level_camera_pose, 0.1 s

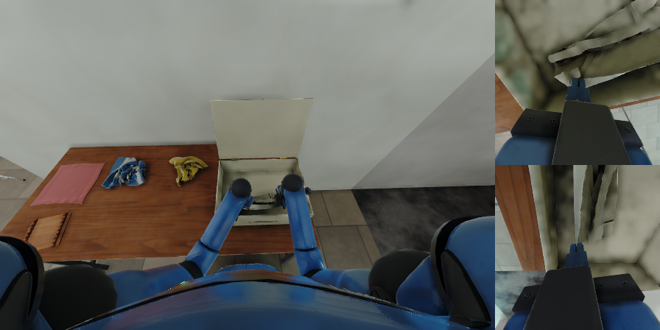R 163 747 325, -1 100 9, -29 -9 95, 1. L -24 748 319, 0 99 14, 88 7 -46, 2. Base. Camera 874, 0 80 60, 100 0 0
R541687331499600509471491595001 L494687330500599514588507454002 B500500500

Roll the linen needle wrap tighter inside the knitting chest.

R541687331499600509471491595000 L494687330500599514588507454001
